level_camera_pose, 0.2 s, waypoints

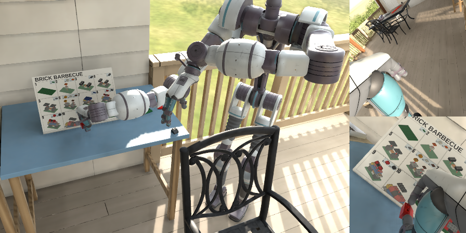R -423 975 1333, -16 95 26, -54 -31 79, 14, tips 24 33 134, 26 80 135, 8 55 79. L 47 677 1041, 0 100 0, 54 0 84, 119, tips 21 13 152, 30 -130 154, 6 -130 154. Base. Camera 1803, 4 56 83, 100 -7 0
R394744583484595526446469579014t500500500i500500500m500500500 L512669510500600500554500584119t500500500i500500500m500500500 B500500500

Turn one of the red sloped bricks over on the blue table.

R395733585482595526444468577000t500504498i501494498
